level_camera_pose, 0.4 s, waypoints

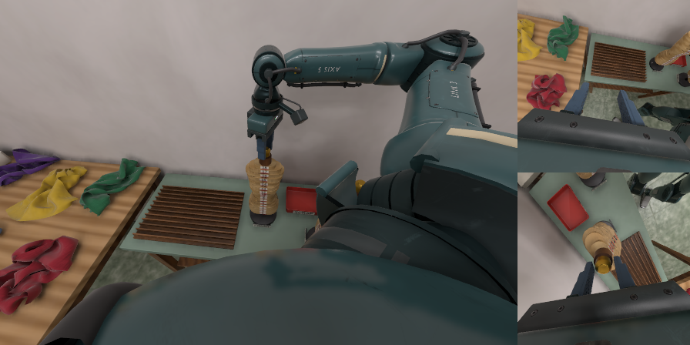R 18 315 375, 0 100 0, -44 0 -90, 36. L -461 253 81, 12 77 63, 98 0 -19, 53. Base. Head -40 47. Camera 1431, 0 74 68, 100 0 0
R505579344500600500456500410036 L385563270512577563598500481053 B500500500 E500500

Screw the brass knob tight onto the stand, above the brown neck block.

R505579344500600500543500410036 L385563271511577563598501481053 E501500
